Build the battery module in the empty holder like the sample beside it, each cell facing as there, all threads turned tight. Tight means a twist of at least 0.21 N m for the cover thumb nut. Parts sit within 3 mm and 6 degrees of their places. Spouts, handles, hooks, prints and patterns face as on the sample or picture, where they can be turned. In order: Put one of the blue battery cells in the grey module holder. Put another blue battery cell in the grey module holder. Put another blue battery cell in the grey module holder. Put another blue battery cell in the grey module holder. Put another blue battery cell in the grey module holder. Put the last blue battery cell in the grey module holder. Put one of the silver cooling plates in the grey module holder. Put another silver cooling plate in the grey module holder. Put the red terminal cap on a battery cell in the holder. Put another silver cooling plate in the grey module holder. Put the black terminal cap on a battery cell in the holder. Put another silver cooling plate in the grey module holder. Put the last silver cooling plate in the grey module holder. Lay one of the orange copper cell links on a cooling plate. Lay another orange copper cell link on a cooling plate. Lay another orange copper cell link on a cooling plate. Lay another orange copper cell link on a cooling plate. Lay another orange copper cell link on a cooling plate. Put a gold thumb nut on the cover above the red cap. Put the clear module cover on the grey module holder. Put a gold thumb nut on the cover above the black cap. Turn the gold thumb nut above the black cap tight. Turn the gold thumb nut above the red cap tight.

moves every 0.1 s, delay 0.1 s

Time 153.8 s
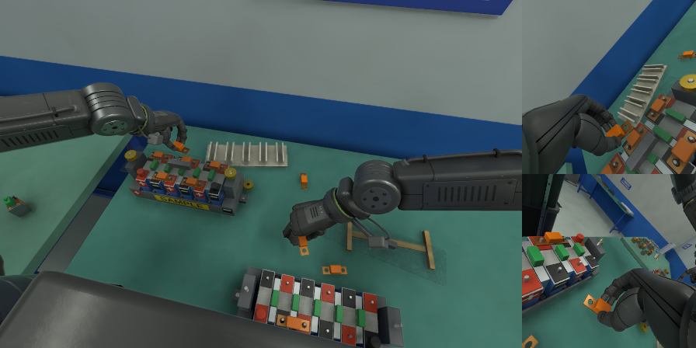C555 R524627294500600500401500485013t512526604i520551605m506552605r492535547l482535543e609551278 L448614350500600500455500411014t513474605i520448605m505448606r491464547l482465543e382550282 E512555

R505494483500477500500e499502502 L517499478500523500500
R504494483500477500500e498501503 L517499478499522500500
R504494483500477500500e497502504 L517499478499522500500
R504494483500477500500e496501505 L517499478499523500500
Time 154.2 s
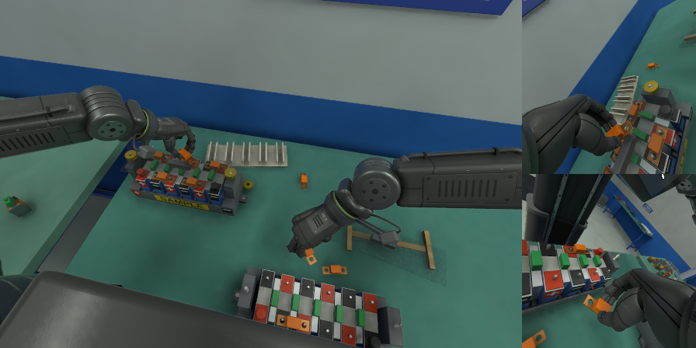C555 R525625288500600501409500459013t512526604i520551605m506552605r492535547l482535543e609552278 L454613343500600501432500427014t513474605i520448605m505448606r491464547l482465543e382550281 E512555

R505494483500477500500 L518499478500523499500
R505493483500477500500 L518499478500523499500
R505494483499478500500 L517499478500523500500
R504495483500478500500 L517499478500523500500
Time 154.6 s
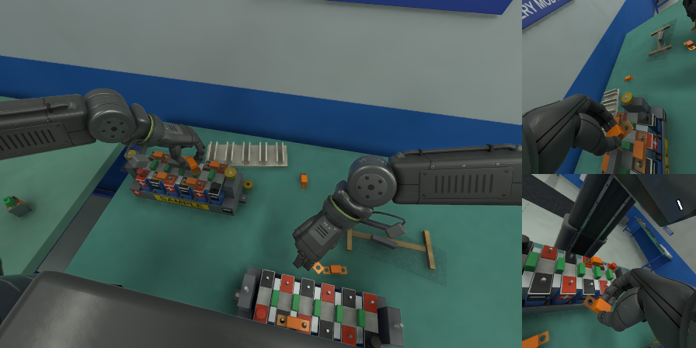C555 R526622282500600501424500435013t512526604i520551605m506552605r492535547l482535543e608552279 L460613336500600500415500448014t513474605i520448605m505448606r491464547l482465543e382550281 E512555

R504496483500477500500 L517499478500523500500
R505496483500477499500e491497510 L517499478500523500500
R505496483500477499500e490497510 L517499478500522500500
R505497483500478500500e489496510 L518499478500522500500
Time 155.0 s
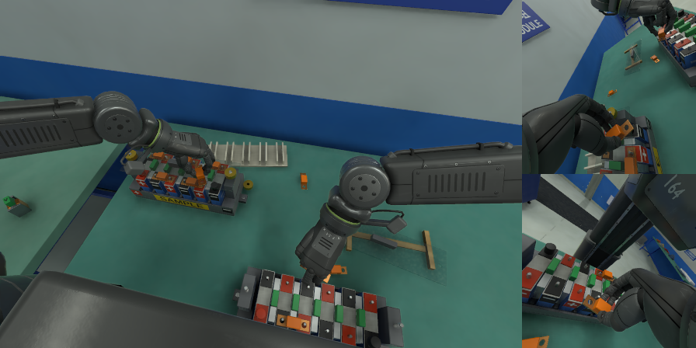C555 R528621277500600500445500417013t512526604i520551605m506552605r492535547l482535543e606552281 L466613328500600500404500473014t513474605i520448605m505448606r491464547l482465543e384549284 E512555

R504498483500479500500e487493510 L517500478499522500500
R504499485500480500500e488492510 L517499478499523500500
R503502488500484500500 L517499478500523500500
R503505491499489500500 L517499478500523500500
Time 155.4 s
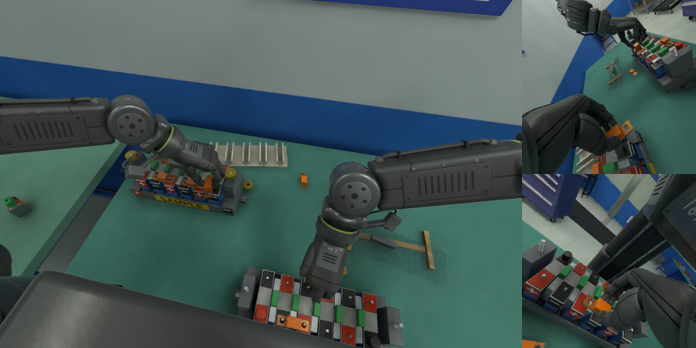C555 R529620272500600501468500405013t512526604i520551605m506552605r492535547l482535543e602550285 L472613321500600500400500500014t513474605i520448605m505448606r491464547l482465543e387549289 E512555

R502506495 L518499477500523500500
R501504497500498500500 L518499477500523500500
L518499478500523500500
Rt503513496m499495498r499501500 L517499478499522500500
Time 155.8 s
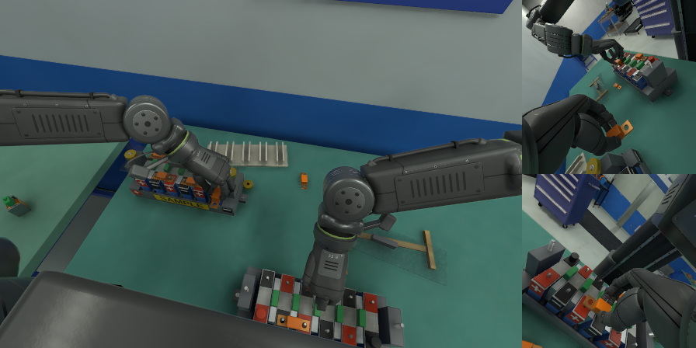C555 R530622270500600500478500403013t512526604i520551605m506552605r492535547l482535543e600550286 L478613314500600500404500528014t513474605i520448605m505448606r491464547l482465543e391548295 E512555

L516499479499521500500
L515499480500520500500e519496519
L511500485500515500500
hold
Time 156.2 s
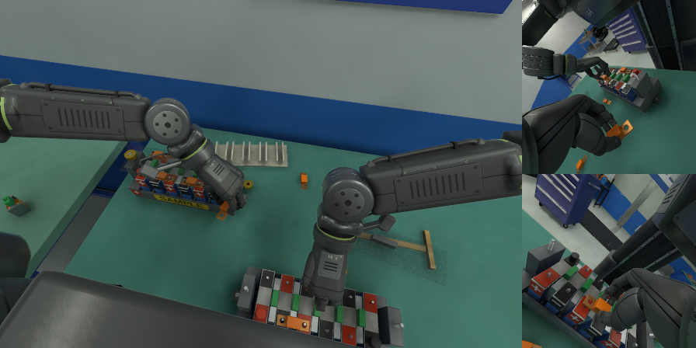C555 R530622269500600500478500403013t513526604i520552606m505552605r491536547l482535543e600550286 L483613307500600500415500552014t513474605i520448605m505448606r491464547l482465543e397548301 E512555

L502500496
R500499499
hold
L501499499
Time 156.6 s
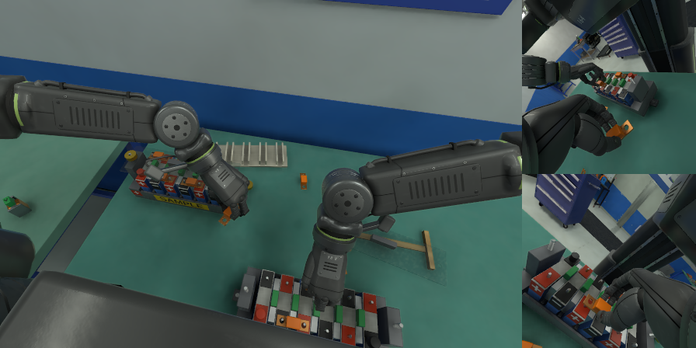C555 R530622269500600500478500403013t513526604i520552606m505552605r491536547l482535543e600551286 L485613305500600500419500558014t513474605i520448605m505448606r491464547l482465543e399548303 E512555

L502499498500502500500
L504499496500504500500
L503499495500504500500
hold
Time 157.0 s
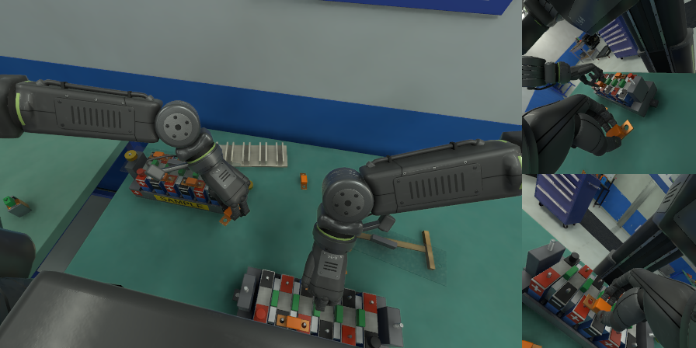C555 R530622270500600500478500403013t513526604i520552606m505552605r491536547l482535543e600551286 L485613304500600500420500560014t513474605i520448605m505448606r491464547l482465543e400548304 E512555

hold
Rt501513496i499492497
hold
hold
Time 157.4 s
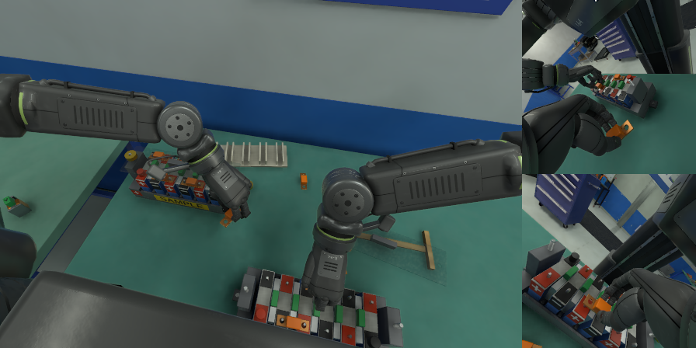C555 R530622270500600500478500403013t513526604i520551606m505552605r491536547l482535543e600551286 L486613304500600500421500561014t513474605i520448605m505448606r491464547l482465543e400548304 E512555

R500500499500501499500 L501500499
R499501499499502498500
R499501500499502497500
R498501500498503497500
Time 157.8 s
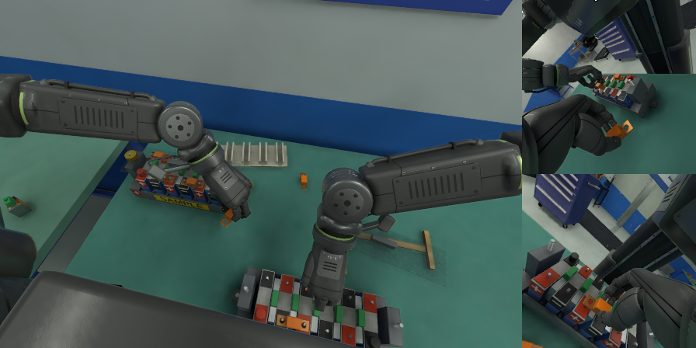C555 R530622270501600500477500403013t512526604i520551605m505552605r491536547l482535543e599551286 L486613304500600500421500561014t513474605i520448605m505448606r491464547l482465543e400548305 E512555

R499504500 L500499499
R500508499
R501511499
R501512498t502512497i499493498
